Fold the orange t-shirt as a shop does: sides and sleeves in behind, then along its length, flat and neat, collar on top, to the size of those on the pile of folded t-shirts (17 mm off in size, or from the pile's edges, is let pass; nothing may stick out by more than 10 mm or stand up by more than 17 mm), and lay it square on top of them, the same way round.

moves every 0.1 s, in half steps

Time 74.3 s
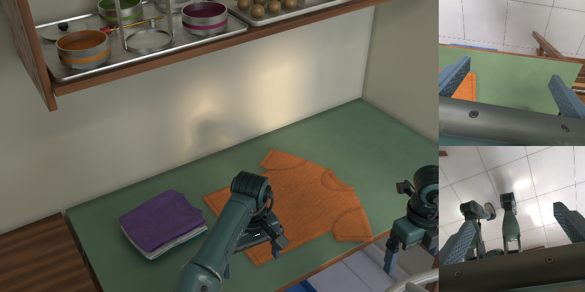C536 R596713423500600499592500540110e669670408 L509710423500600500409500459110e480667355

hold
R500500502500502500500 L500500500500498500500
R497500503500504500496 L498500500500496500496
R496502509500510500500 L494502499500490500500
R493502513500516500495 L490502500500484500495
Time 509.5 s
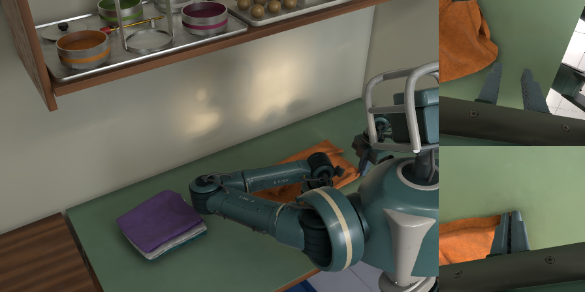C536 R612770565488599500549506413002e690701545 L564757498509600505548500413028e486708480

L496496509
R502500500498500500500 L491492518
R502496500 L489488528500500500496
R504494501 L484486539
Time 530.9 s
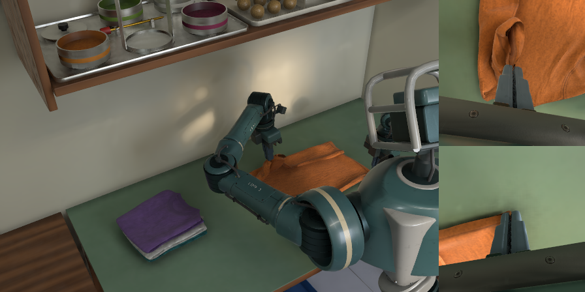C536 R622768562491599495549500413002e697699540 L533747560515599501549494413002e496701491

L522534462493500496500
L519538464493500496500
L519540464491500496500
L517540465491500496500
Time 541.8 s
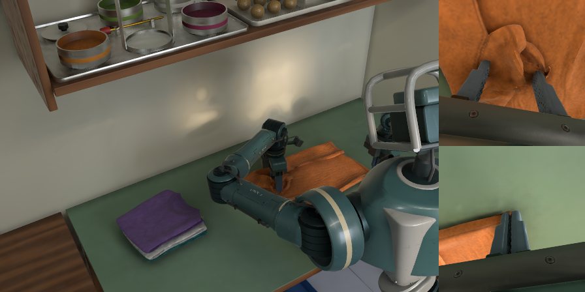C536 R622768562491599495549500413002e697699540 L538769555505600499516499401059e497711491

L500508500
hold
L500506500
L500504498498500500507
L501504496
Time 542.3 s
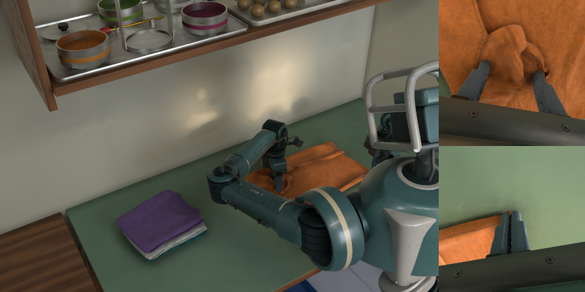C536 R623768562491599495549500413002e697699540 L538770555505600499516498401062e497711491

L501504494500500500510
L500504494
L500504494500500500506
L500504492
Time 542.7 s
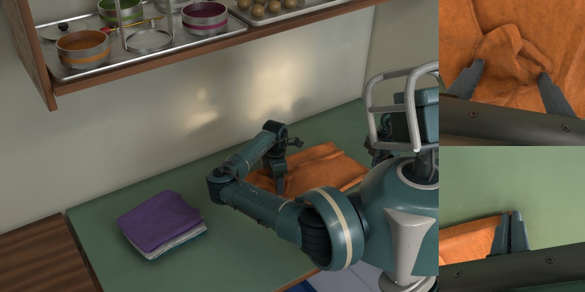C536 R623768562491599495549500413002e697699540 L538769554505600500516499401077e496711490

L500504492498500501505
L500506490
L500504492500500500506
L500504490
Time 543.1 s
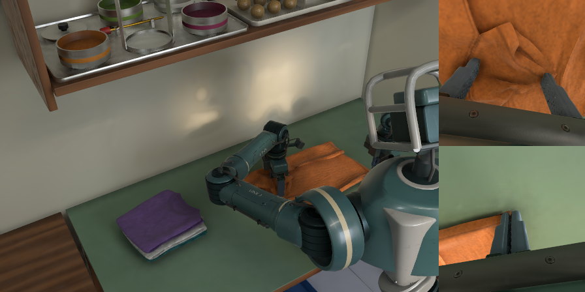C536 R623768562491599495549500413002e697699540 L539769553505600500516499401088e496711490

L500504492498500500506
L500506492
L500504492500500500506
L500504492
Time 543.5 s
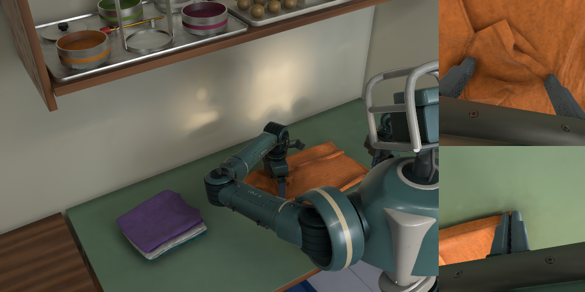C536 R623768562491599495549500413002e697699540 L539769551505600500516499401099e495711489

L500504494
hold
L501506496498500500497
L500506498498500500509
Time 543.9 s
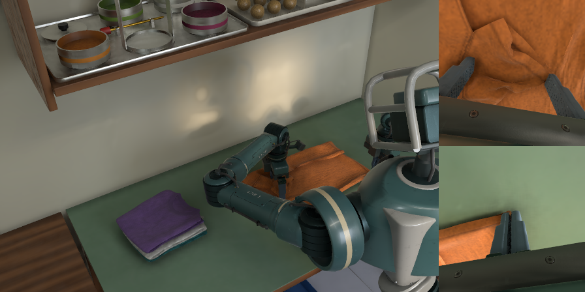C536 R622768562491599495549500413002e697699540 L539770551505600500516499401097e494711489

hold
hold
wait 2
L499502498
L500496498
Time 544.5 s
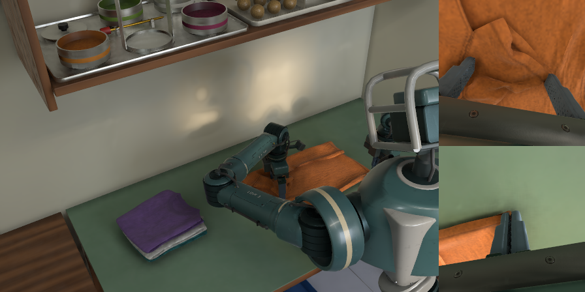C536 R622768562491599495549500413002e697699540 L539769550505600500516499401098e494711489

L500488498498498500500
L500478498500496500490
L501468496500494500500
L502464490500492500487
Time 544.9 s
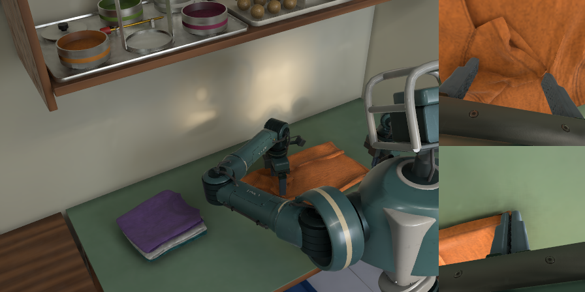C536 R622768562491599495549500413002e697699540 L539764550505600500519499402084e494709488

L510460478500492500500
L514458467502492499492
L519466457502490499500
L520480451502490499492
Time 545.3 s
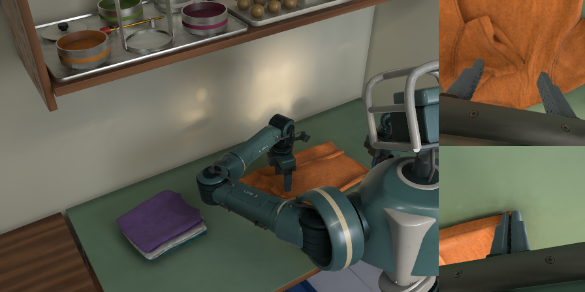C536 R622768562491599495549500413002e697699540 L543757542506600502526500403070e491706486

L523490448500490498500
L524494444500490498493
L527496441500488500500
L527496441502490500492
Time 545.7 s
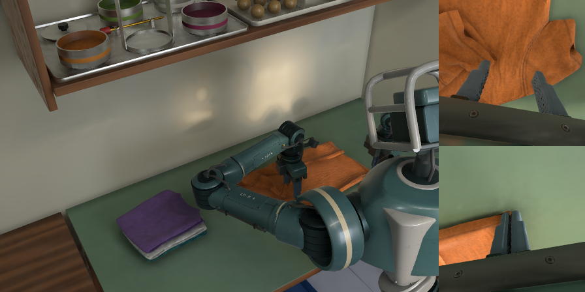C536 R622768562491599495549500413002e697699540 L549755531506600504533502406055e488706482

L527498441502490499500
L527500441502490499492
L527504443500490498500
L526508445500490498493
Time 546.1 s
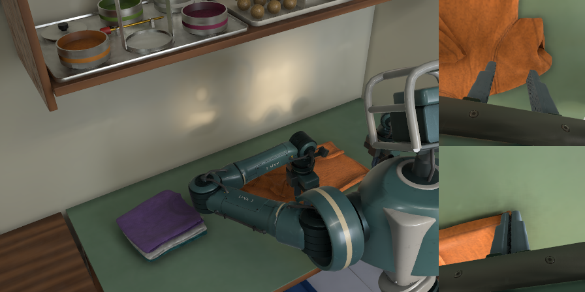C536 R623768562491599495549500413002e697699540 L555755519506600506540503408039e486707480

L525514449500490498500
L522518452500490500495
L521522458500492500500
L517522465502494499497
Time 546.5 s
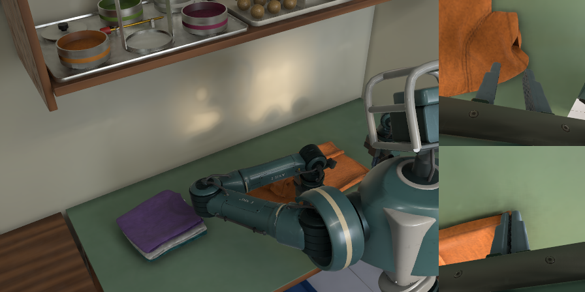C536 R622768562491599495549500413002e697699540 L560759509506600508546504411029e486710479

L513518472502494499500
L510514478
L508510485500498500500
L504508493500498500500
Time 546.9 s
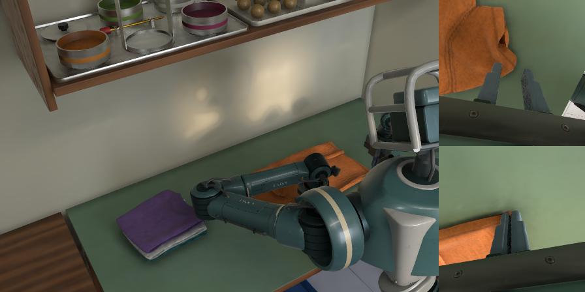C536 R622768562491599495549500413002e697699540 L562762505506599509548505413029e486713479

L503504497
hold
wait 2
L500502500
L500506500
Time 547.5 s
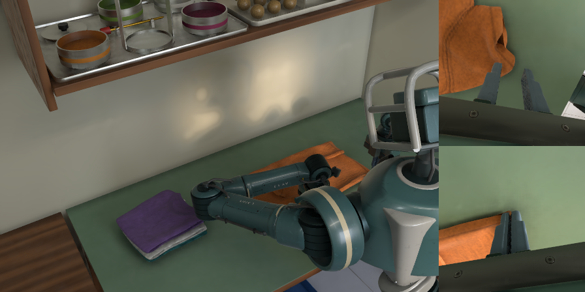C536 R622768562491599495549500413002e697699540 L562762505506599509549505413029e487713479

L500512500
L498516501500500502500
L498520500
L500520500
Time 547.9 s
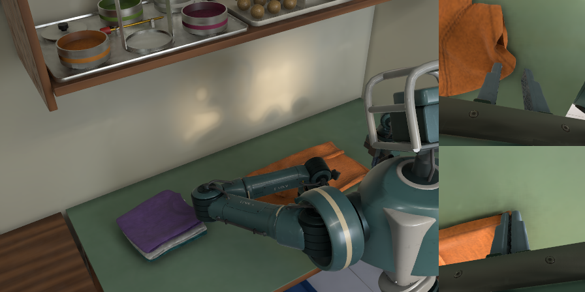C536 R622768562491599495549500413002e697699540 L562766505506599509549505413029e487715479

L502514500
L500508500
L500504500
hold
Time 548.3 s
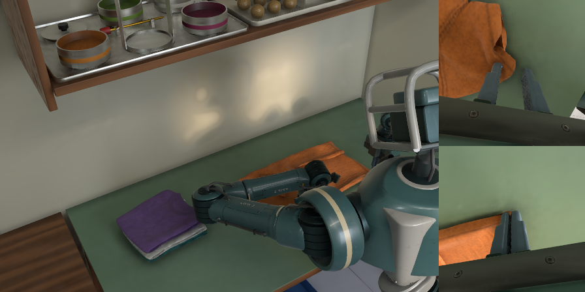C536 R622768562491599495549500413002e697699540 L562768505505599509549505413029e487716478

hold
hold
L500506500
L502512500
L502512500
